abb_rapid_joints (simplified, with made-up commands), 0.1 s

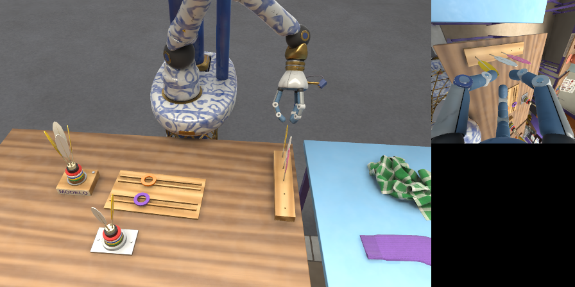R joints -42 22 41 114 -60 61 149, 301 386 198, 58 -2 -82, 68 -54 49, 25, tips 0 -20 146, 18 10 147, -18 10 146. Torso joints 571. Base. Camera 1155 207 885, -72 -5 -69, -7 100 1
MoveAbsJ [-41.8,22.0,40.9,113.9,-59.5,61.0,149.1], v10, fine, tool0;
g_MoveTo 25.2;
Set_thumb [0.0,-20.5,146.1];
Set_index [18.1,10.4,146.5];
Set_middle [-17.8,9.9,146.2];
Set_torso [570.8];
Set_base [0.0,0.0,0.0];

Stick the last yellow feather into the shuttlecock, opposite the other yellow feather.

MoveAbsJ [-41.9,22.2,40.7,114.0,-59.8,60.8,149.4], v20, fine, tool0;
g_MoveTo 25.3;
Set_thumb [0.0,-20.6,146.1];
Set_index [17.6,10.4,146.6];
Set_middle [-17.5,9.8,146.2];
Set_base [-0.1,0.1,0.0];
